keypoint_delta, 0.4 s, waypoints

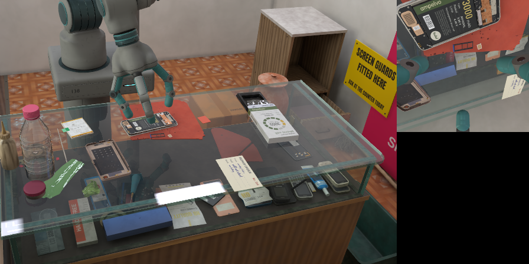R -82 642 1020, 32 92 -22, 88 -37 -29, 104, tips 0 -62 179, 53 31 179, -53 31 179. Camera 734, 4 57 82, 100 -7 0

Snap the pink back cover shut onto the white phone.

R474503434458489488473541582t500500500i500500500m500500500
